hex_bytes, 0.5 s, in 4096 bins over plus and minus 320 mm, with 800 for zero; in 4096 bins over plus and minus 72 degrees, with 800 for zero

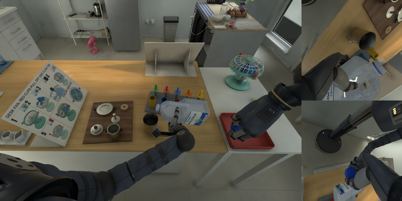R 282 409 250, -4 91 41, -71 26 -66, 33, tips 14 23 124, 23 70 126, 5 71 125, -10 43 56, -22 42 51. L 114 592 440, 11 1 99, 11 -99 0, 61, tips 8 -10 124, 22 -85 125, 4 -86 126, -12 -88 122, -28 -88 108. Base. Head 22 48. Camera 1621, 0 74 67, 100 0 0

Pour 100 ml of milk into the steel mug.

800800800800800800D218077FD7FF800800800800800800800800800800800800800800800800800800864800800800800800800800800800800800800800800800800800800800800
